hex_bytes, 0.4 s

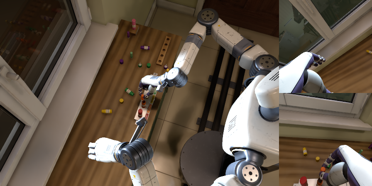R 24 1237 536, -31 88 -35, -76 -1 64, 2, tips 15 34 124, 16 57 126, 7 45 63, -10 42 56, -22 41 51. L -96 972 204, 0 100 0, 94 0 -33, 96, tips 15 12 123, 21 -106 124, 4 -106 125, -13 -107 122, -28 -104 102. Base. Camera 2144, 1 92 40, 100 -1 0

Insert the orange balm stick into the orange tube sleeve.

7E87BB8268068007F2FFF800800800800800800800800800800800800800800800800800800800800800000800800800800800800800800800800800800800800800800800800
